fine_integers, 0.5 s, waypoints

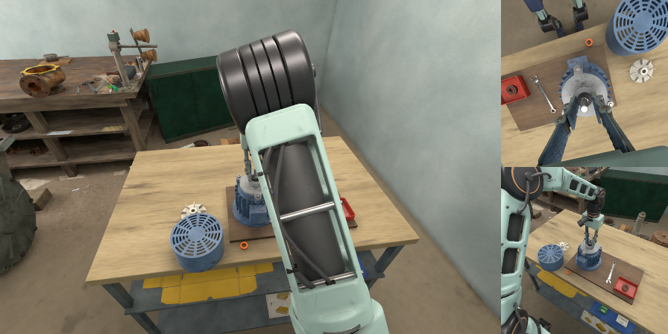R 570 42 193, -1 0 -100, 0 100 0, 31. Base. Head -7 40. Camera 4 125 710, 76 -9 -65, -11 -99 0
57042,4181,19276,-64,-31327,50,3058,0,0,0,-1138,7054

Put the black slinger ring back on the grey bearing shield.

57064,4172,19193,-178,-31319,174,4510,1,3,0,-1131,7036
